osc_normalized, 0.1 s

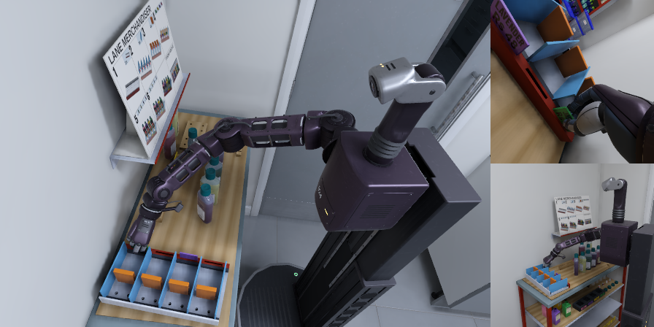R 622 -37 60, 35 -5 -94, 18 98 2, 0, tips 12 33 104, 20 46 105, 5 45 105, -9 36 47, -18 35 42. Base. Camera 448 432 954, -15 -66 -73, -99 10 12

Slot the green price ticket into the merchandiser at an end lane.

[0.000, 0.000, 0.000, 0.000, 0.000, 0.000, 0.91, 0.000, -0.018, 0.001, 0.001, 0.016, 0.000, 0.000, 0.016, 0.001, 0.000, 0.000, 0.000, 0.000, 0.000, 0.000, 0.000, 0.000, 0.000]
